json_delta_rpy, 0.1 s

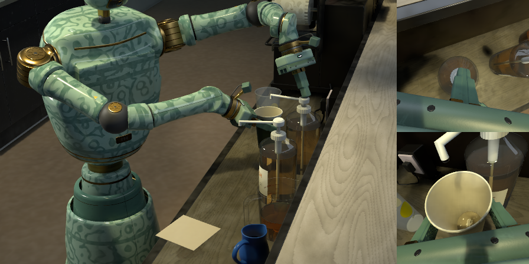R 519 310 131, 35 80 -49, 92 -40 -1, 74. L 624 360 250, 47 1 -88, 3 -100 1, 0. Camera 1913 -941 964, -74 52 -42, 59 81 -4

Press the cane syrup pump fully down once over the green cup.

{"right": {"position": {"x": 0.1, "y": -1.3, "z": -0.4}}, "left": {"position": {"x": 0.9, "y": -1.5, "z": 13.4}}}
